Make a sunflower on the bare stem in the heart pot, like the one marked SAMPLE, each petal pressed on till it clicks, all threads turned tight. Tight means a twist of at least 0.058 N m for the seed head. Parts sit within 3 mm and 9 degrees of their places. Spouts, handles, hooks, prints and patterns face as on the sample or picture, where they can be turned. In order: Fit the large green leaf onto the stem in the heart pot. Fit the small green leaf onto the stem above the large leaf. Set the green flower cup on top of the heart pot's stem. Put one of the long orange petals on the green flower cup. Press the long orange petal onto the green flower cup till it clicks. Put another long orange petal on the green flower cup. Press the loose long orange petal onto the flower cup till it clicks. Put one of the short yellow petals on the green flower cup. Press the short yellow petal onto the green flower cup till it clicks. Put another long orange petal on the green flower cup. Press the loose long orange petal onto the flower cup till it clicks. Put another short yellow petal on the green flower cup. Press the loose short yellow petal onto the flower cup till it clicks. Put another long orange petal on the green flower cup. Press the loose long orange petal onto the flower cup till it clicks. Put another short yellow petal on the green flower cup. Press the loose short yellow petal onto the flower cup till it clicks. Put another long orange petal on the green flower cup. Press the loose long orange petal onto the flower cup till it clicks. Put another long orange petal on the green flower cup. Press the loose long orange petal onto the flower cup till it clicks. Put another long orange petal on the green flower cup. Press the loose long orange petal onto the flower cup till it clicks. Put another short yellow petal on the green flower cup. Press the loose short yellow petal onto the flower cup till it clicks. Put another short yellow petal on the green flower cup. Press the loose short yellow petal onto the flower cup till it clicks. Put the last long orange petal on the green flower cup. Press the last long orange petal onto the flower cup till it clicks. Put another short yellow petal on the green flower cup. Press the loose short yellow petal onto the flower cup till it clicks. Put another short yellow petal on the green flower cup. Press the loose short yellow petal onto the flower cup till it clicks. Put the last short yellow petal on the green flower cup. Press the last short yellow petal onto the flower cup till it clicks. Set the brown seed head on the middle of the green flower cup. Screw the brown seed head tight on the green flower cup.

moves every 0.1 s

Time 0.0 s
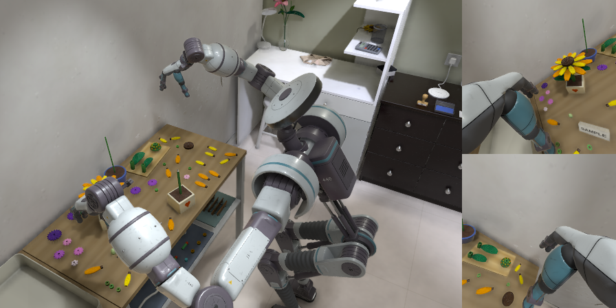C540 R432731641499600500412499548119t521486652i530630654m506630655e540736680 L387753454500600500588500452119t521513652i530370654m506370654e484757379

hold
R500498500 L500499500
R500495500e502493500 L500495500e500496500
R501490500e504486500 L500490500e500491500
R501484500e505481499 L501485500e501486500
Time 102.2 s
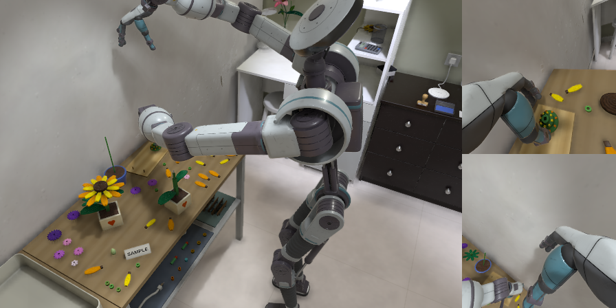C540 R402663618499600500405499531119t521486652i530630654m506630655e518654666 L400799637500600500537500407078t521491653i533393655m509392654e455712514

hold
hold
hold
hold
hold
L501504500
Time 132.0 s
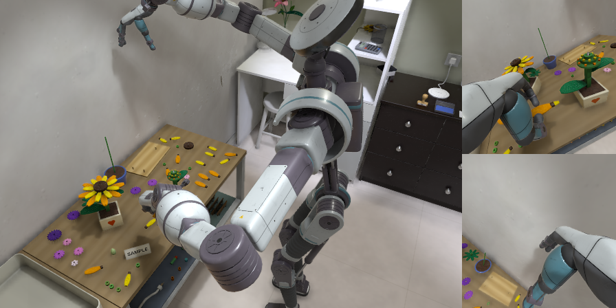C540 R402663618499600500405499531119t521486652i530630654m506630655e518654666 L428778488506599513584503445009t524464633i526423636m508446588e499684372

L484477530500519500500
L487480534500519500500
L490484537500519500500
L493486538500519501500
L497489539500519501500
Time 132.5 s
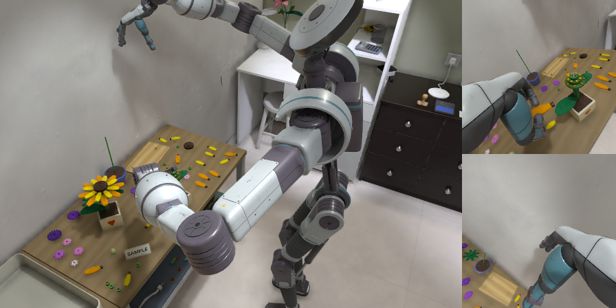C540 R402663618499600500405499531119t521486652i530630654m506630655e518654666 L422768506509599510560503420009t524464633i526423636m508446588e485683383

L499491540500520500500
L502495540500520500500e470502530
L503497540500519501500e471502531
L504500537500517501500
L505505531500514500500
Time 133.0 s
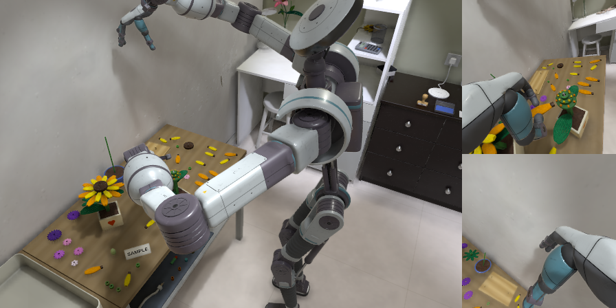C540 R402663618499600500405500531119t521486652i530630654m506630655e518654666 L423765527511599506528503404009t524464633i526423636m508446588e469685398

L503507519500509500500
L501508508500505500500
L500507502
L500505501
hold
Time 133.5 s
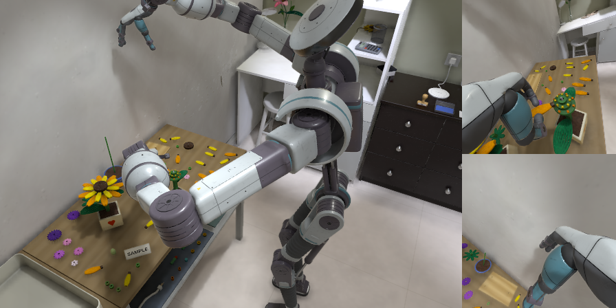C540 R402663617499600500405499531119t521486652i530630654m506630655e518654666 L424769532511599505519503402009t524464633i526423636m508446588e465688404

L500502501
L500502501
hold
hold
hold
hold
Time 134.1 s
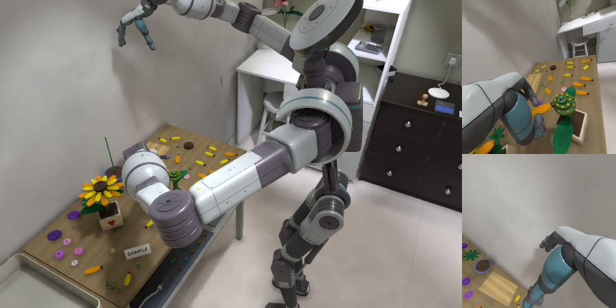C540 R402663618499600500405499531119t521486652i530630654m506630655e518654666 L424769533511599505519503402009t524464633i526423636m508446588e465688404

L499502502500502500500
L499503504500504500500
L499505504500504500500
L498505503500504500500
L499505502
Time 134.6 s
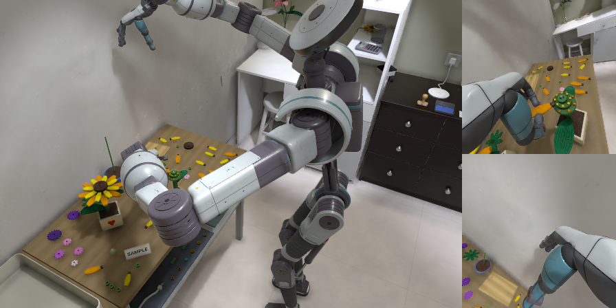C540 R402663618499600500405499531119t521486652i530630654m506630655e518654666 L423771534512599504513503401009t524464633i526423636m508446588e464690406

L500504501
L500505500
L500505500
hold
L500501501500501501500
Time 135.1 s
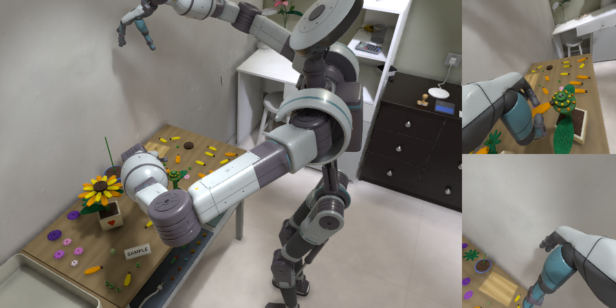C540 R402663618499600500405499531119t521486652i530630654m506630655e518654666 L423773534512599504513503401009t524464633i526423636m508446588e464691407

hold
L500500500500500500500
hold
hold
hold
L500500501
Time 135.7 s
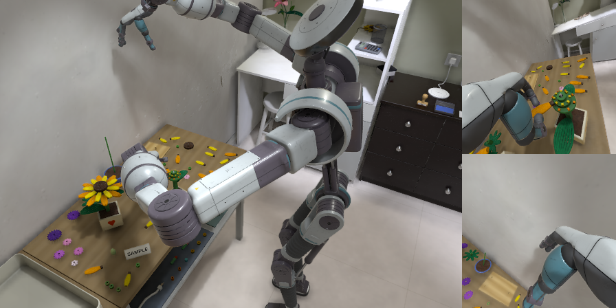C540 R402663618499600500405499531119t521486652i530630654m506630655e518654666 L423773535511599504512503401009t524464633i526423636m508446588e464691407

L500500501500500501500
L500500501
L501500501500500502500e499495500
L501500501500500502500
L501500500499500502500
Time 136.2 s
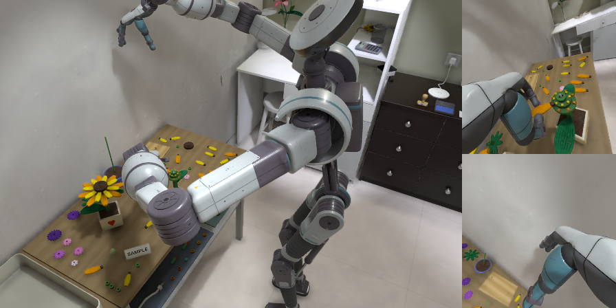C540 R402663618499600500405499531119t521486652i530630654m506630655e518654666 L423773535509600504512503401009t524464633i526423636m508446588e463690407

L501500500499500502500
L501499500500500503500
L500500499
L500500499500500502500
L500500500500500502500
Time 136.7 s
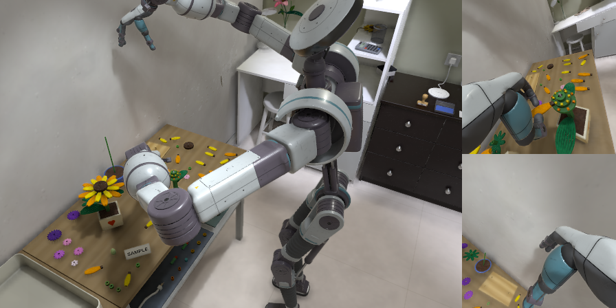C540 R402663618499600500405499531119t521486652i530630654m506630655e518654666 L423773535505600504512503401009t524464633i526423636m508446588e464689406

hold
hold
hold
Lt500499500i500501500
Lt501500500i500501500
Lt500501500i500499500
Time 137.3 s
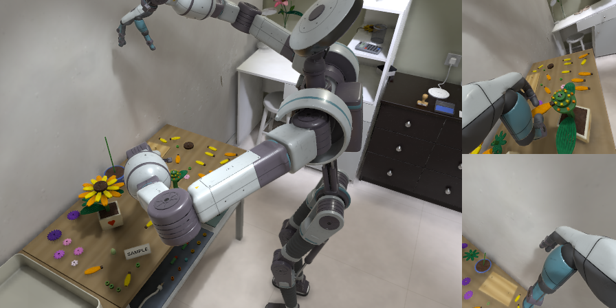C540 R402663618499600500405499531119t521486652i530630654m506630655e518654666 L423773535504600504512503401009t524464633i526423636m508446588e464689406

Lt500501500
Lt500502500i500498500
Lt500502500i500498500
Lt500505500i499495500
Lt500503500i499494499m500500502
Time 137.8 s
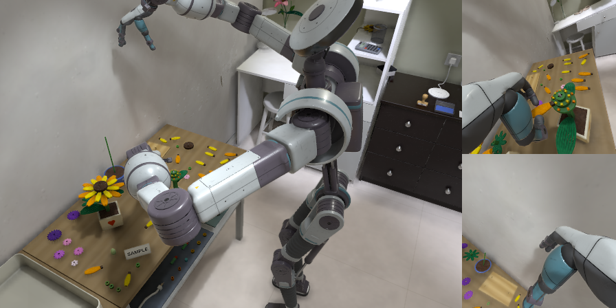C540 R402663618499600500405499531119t521486652i530630654m506630655e518654666 L423773535504600504512503401016t524468633i526418636m508446588e464689406

Lt500501500m500500503
Li500498500m500500504
L500497500
L500492500
L500487500m500500501
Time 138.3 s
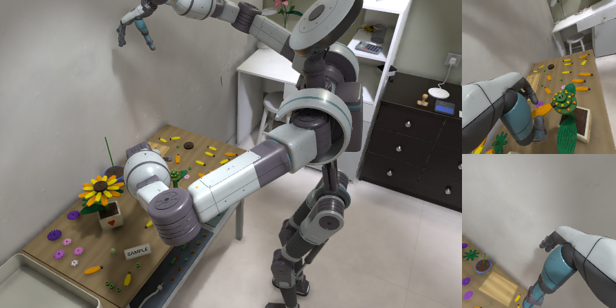C540 R402663618499600500405499531119t521486652i530630654m506630655e518654666 L423771535504600504512503401017t524468633i525415635m508446592e464689406

L500486500
L500489500
L500494501
hold
hold
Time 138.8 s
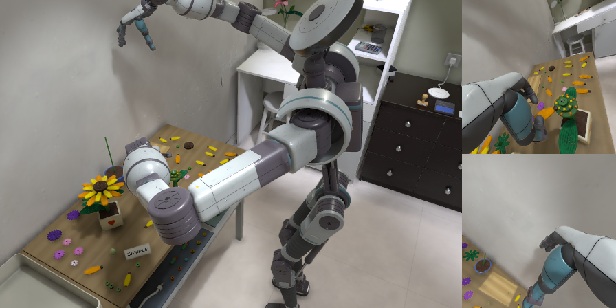C540 R402663618499600500405499531119t521486652i530630654m506630655e518654666 L424767535504600504512503401017t524468633i526415635m508446593e464687405

hold
L502499498498500500500t500503500i499497499
L505498496t500507501i499493500
L507497495497500501500t499510505i498490504
L508497494497500501500t495511511i497490510
